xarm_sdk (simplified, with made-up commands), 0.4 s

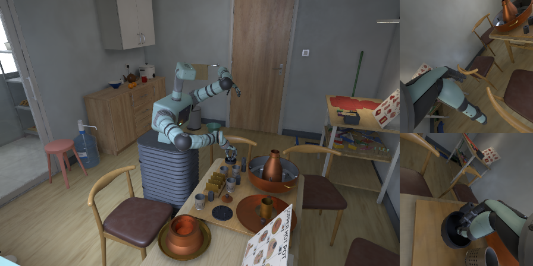R 504 -91 835, 1 0 -100, 74 67 1, 5, tips 12 28 104, 18 47 106, 3 45 105. L 350 447 1102, 0 0 -100, -100 9 0, 81, tips 13 10 103, 18 -89 104, 3 -90 105. Base. Camera 876 -1447 1658, -36 83 -42, 92 39 -1
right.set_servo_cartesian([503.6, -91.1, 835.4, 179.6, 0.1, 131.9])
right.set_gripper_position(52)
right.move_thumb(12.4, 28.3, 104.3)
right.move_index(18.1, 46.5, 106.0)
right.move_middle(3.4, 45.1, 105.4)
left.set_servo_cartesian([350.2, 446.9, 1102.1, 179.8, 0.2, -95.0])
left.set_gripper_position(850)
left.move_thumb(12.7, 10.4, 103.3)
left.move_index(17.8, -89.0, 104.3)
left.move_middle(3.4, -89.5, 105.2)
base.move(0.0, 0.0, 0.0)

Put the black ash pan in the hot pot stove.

right.set_servo_cartesian([500.1, -173.7, 877.9, 180.1, -0.1, 122.7])
right.set_gripper_position(0)
right.move_thumb(13.4, 34.9, 102.4)
right.move_index(17.1, 40.5, 104.0)
right.move_middle(3.5, 43.6, 104.7)
left.set_servo_cartesian([349.6, 446.2, 1102.5, 179.9, 0.2, -95.0])
base.move(-0.1, 0.1, 0.0)
